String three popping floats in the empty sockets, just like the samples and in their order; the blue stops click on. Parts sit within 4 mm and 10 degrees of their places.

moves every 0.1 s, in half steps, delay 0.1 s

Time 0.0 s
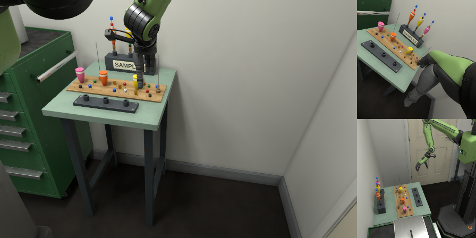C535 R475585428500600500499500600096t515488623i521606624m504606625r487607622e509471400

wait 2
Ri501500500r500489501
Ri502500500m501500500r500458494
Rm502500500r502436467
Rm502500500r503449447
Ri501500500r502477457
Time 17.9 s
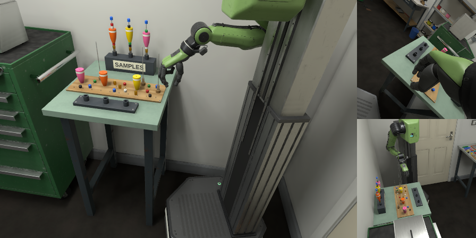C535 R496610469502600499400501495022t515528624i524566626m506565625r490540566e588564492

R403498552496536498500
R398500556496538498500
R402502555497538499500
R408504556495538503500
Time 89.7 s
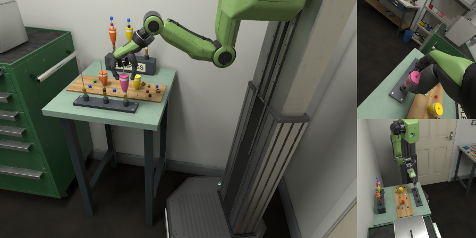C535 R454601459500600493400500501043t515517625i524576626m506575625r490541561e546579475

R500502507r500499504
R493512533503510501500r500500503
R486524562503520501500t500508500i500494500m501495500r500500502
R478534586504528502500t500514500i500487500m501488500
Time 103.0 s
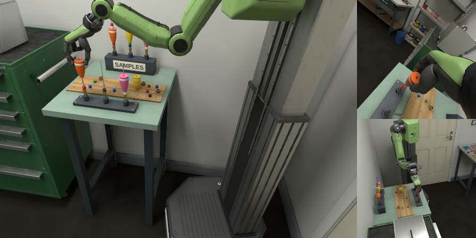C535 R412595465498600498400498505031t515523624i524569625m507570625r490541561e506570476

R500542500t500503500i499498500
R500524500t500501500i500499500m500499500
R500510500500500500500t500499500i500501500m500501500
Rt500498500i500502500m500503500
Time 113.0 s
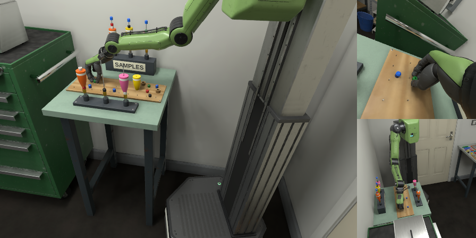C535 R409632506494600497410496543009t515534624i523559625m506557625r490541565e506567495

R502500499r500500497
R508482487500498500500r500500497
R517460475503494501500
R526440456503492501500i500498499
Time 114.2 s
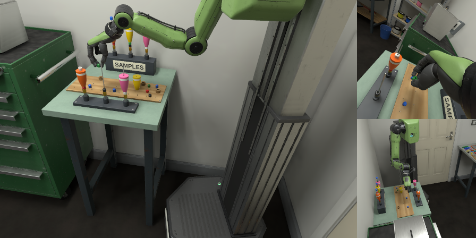C535 R426596478494600497403495524007t515535624i524558625m506557625r490541561e521574489

R533430437499482498500
R528440448499484498500
R521454460500486500500
R512474475
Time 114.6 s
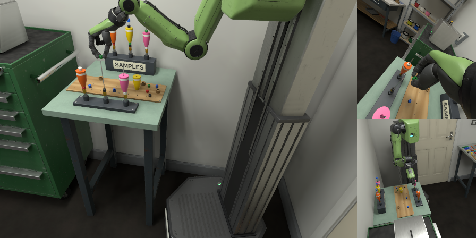C535 R433583467495600496401495512007t515535624i524558625m506557625r490541561e520575481

hold
R501500497499500498500
R499500498
hold
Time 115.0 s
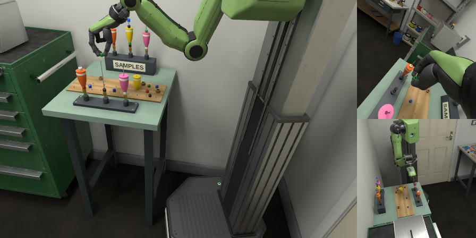C535 R433582466495600495401496511007t515535624i524558625m506557625r490541561e520575480

hold
hold
R498502487501492502500
R497502473503486501500
R498504475503488501500
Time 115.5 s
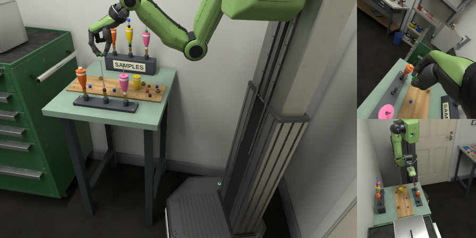C535 R433582464495600496400495507007t515535624i524558625m506557625r490541561e519575478

R499506484502492499500
R501514494
R500518500
R501526502496504501500
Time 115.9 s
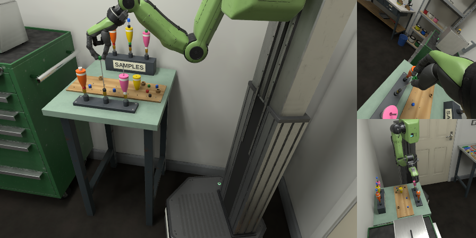C535 R433584462496600497400496502007t515535624i524558625m506557625r490541561e520576476

R500532500493510500500
R501530502487518499500
R499526503483524499500
R501522504481526500500
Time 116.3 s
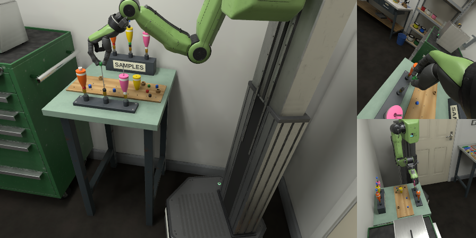C535 R433590462496599490401497512007t515535624i524558625m506557625r490541561e524577477

R502522503481524503500
R502522503481524503500
R502524503481524503500
R502528503482520502500
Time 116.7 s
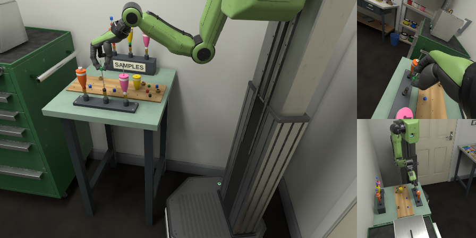C535 R433595462491597477405498530007t515535624i524558625m506557625r490541561e529577479

R501536502487516502500
R501554502492508503500
R501570502
R502566499500498500500
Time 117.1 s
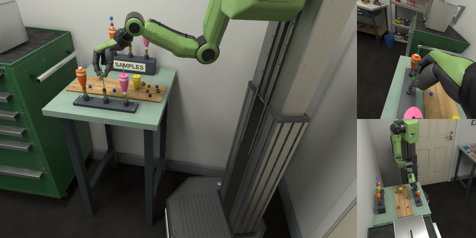C535 R433604462487595470408500539007t515535624i524558625m506557625r490541561e533578480

R500550500t501503500
R500528500t500501500i500499500m500499500
R500512500t500499500i500501500m500501500
Rt500498500i500502500m500503500
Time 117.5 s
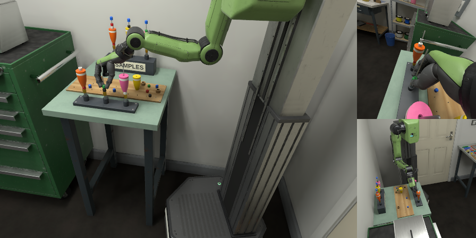C535 R433613462488595470408500538008t516534625i524558625m506557625r490541561e535578479

Rt500497500i500504500m500504500
Rt500496500i500504500m500504500
Rm500505500r500500502
Ri500502500r500500503
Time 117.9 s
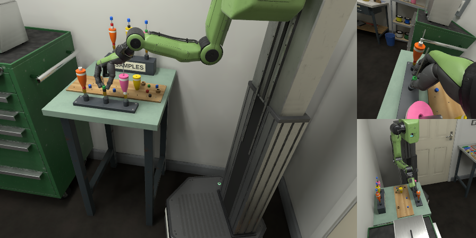C535 R433614462488595470408500538015t515531625i524562625m506561625r490541561e535578479

R503498505t500497500i500504500m500505500r500500504
R515496526503502498500t500488500i500512500m500512500
R532494548509504496500t500487500i500513500m500512500r500500502
R549490566513506494500
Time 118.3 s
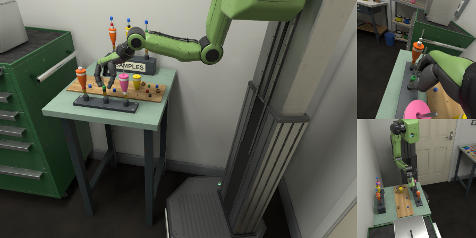C535 R435613465488595472408500539031t515524625i524570625m506570625r490541565e537578484

R560488573514508493500
R567488576514508493500
R567490573516506492500
R565490572516506492500
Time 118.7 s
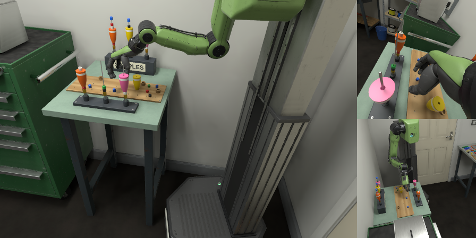C535 R448611481492598482410500544044t515517624i524577625m506576625r490541566e547575499

R560490568514508493500
R550492558513506494500
R539494544508504494500
R522498522505504497500
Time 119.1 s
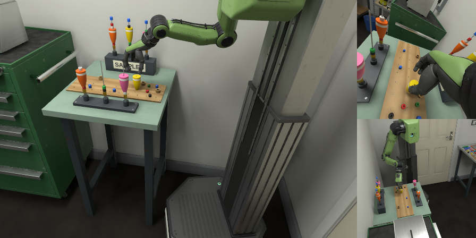C535 R460609495496600493412500548045t515517624i524577625m506576625r490541566e555568513

R507500507
hold
hold
R494522494500492500500
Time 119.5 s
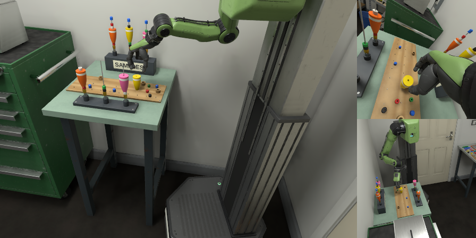C535 R462609497496600494413500549045t515517624i524577625m506576625r490541566e555567514

R491546489500486500500
R493550490500488500500
R496538493500490500500t500506500i500496500m500496500
R499522496i500491500m500495500
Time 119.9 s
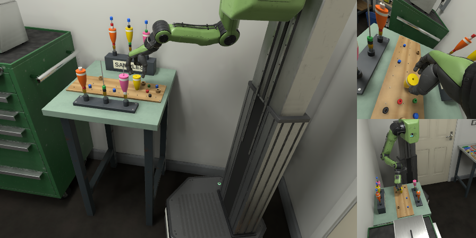C535 R460617496497600494409500542044t515517624i524577625m506576625r490541566e556569510

R500510500t500506500i500496500
Rt500505500i500496500m500495500
Rt500501500i500499500m500498500
Rt500503499r500500499
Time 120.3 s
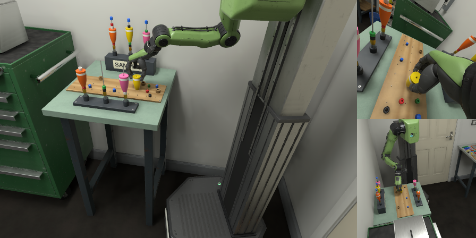C535 R460619495497600494409500541033t515523625i524571625m506571625r490541566e556570509

Rr500500497
R499496498t500505499i499498500m500498499
R491476489r500500497
R480450477501498502500
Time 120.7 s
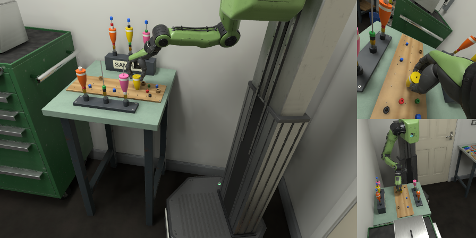C535 R460619495497600494409500541031t515524624i524570625m506570625r490541563e555570509

R467428464503496501500r500501498
R455414453502494499500
R449410448500494500500
R447410449500492500500
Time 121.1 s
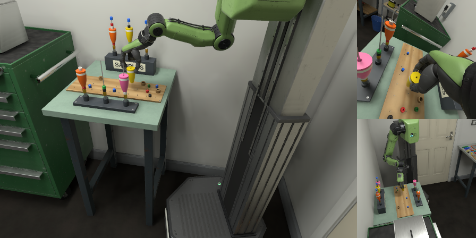C535 R452603487497600495408499538031t515524624i523570625m506570625r490542561e543574501

R448410450500490500500
R449410452499488498500
R449412452499486498500
R450416454500484500500
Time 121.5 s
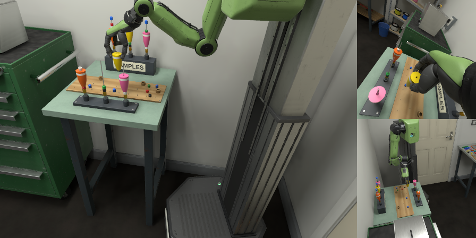C535 R442584477498600494405500531031t515524624i523570625m506570625r490542561e523575489

R459428460500486500500
R468444470500490500500
R482468483498494501500
hold
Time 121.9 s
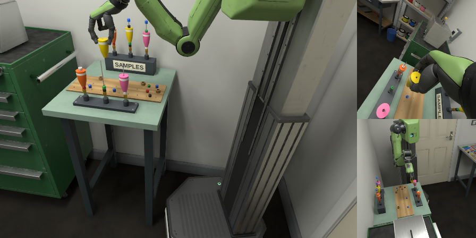C535 R434570469498600493402500522031t515524624i523570625m506570625r490542561e510572482

hold
hold
R498502487498496501500
R498502475498490501500
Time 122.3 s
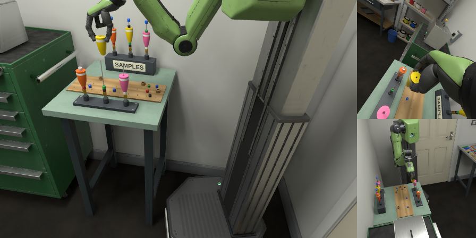C535 R433569469498600493402499521031t515524624i523570625m506570625r490542561e510572481

R498502468498488501500
R496502469498488504500
R497504478
R499508488498496501500
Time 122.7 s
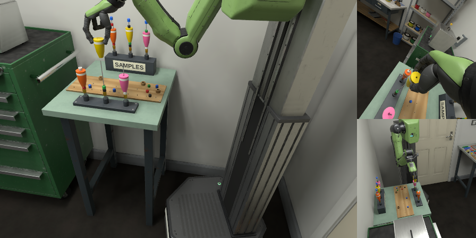C535 R433570463497600491401498513031t515524624i523570625m506570625r490542561e511572476

R499514496
R502520499
R502534499
R502550499500498500500
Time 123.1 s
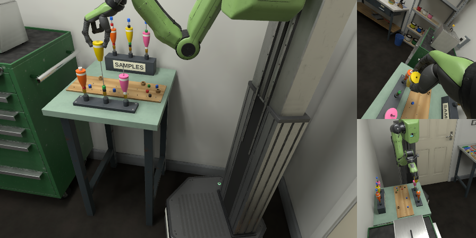C535 R433573462497600491401498512031t515524624i523570625m506570625r490542561e514574476

R500564500
R500572500500498500500
R500572500
R500566500
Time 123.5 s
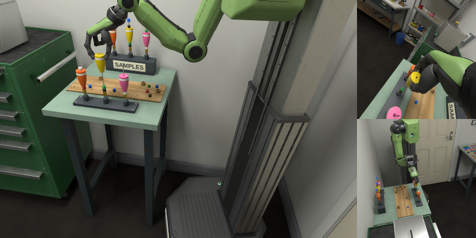C535 R433587462497600491401498511031t515524624i523570625m506570625r490542561e522576477

R500552500
R500536500501498502500t499502500m500499500
R500520500t500501500i500499500
R500508500500500500500t500499500i500501500m500501500
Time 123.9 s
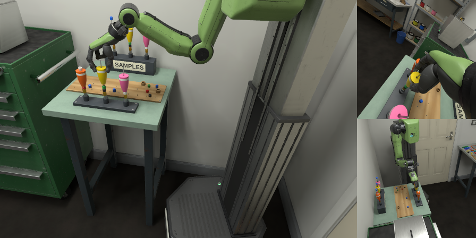C535 R433597462497600491400498510031t515524624i523570625m506570625r490542561e526577477

R500502500t500498500i500503500m500502500
Rt500497500i500504500m500504500
Rt500496500i500505500m500505500
Rt500494500i500506500m500506500r500499502
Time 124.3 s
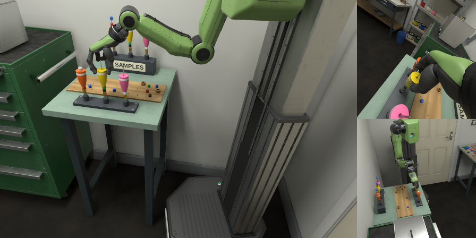C535 R433598462497600491400498510037t515521624i523573625m506573625r490542561e526577477

Rr500499504
R503502508r500499504
R507512529504504499500r500500503
R518524548507506500500t500508500i500494500m500494500r500500502
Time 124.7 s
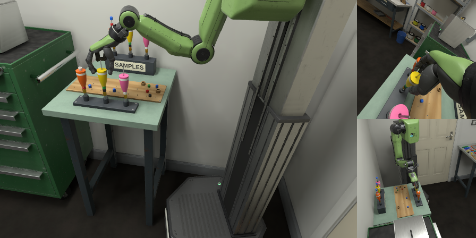C535 R433598463497600492401498510047t515516624i523578625m506578625r490540565e527577479

R541534552510504501500t500513500i500488500m500488500
R566538545510498501500i500488500m500488500
R585540530511492502500t500501500i500498500m500498500
R594542522511486502500t500503499i500498499m500499499r500500498
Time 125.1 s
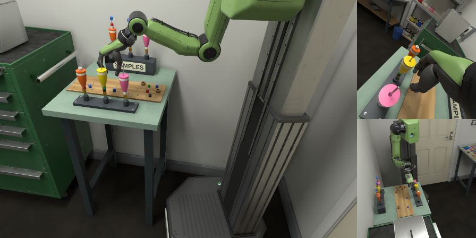C535 R443606473497600499401497511024t515528624i524567626m506567625r490540566e541578488

R596544518512484499500t500503500i500496500m500496500r500499500
R596544518512484499500t500503500i500496500m500497500r500500499
R593542518510484501500t500502500i500498500r500500498
R588540516507484500500t500499500r500500501
